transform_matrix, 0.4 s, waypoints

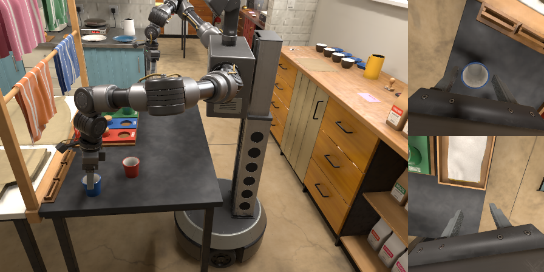R 441 -262 167, 10 1 -99, 49 -87 4, 61. L 519 530 66, 13 4 -99, 30 -96 0, 76. Base. Camera 171 1295 722, -3 -85 -52, -100 0 5
right matrix: 0.867 0.489 0.101 0.441 0.490 -0.872 0.011 -0.262 0.093 0.039 -0.995 0.167; gripper: 0.061
left matrix: 0.946 0.295 0.133 0.519 0.293 -0.955 0.038 0.530 0.138 0.003 -0.990 0.066; gripper: 0.076
base: 0.000 0.000 0.000

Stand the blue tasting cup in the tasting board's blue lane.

right matrix: 0.866 0.487 0.110 0.441 0.488 -0.873 0.018 -0.262 0.105 0.038 -0.994 0.167
left matrix: 0.947 0.292 0.135 0.518 0.289 -0.956 0.039 0.530 0.141 0.002 -0.990 0.049
base: 0.000 0.000 0.001
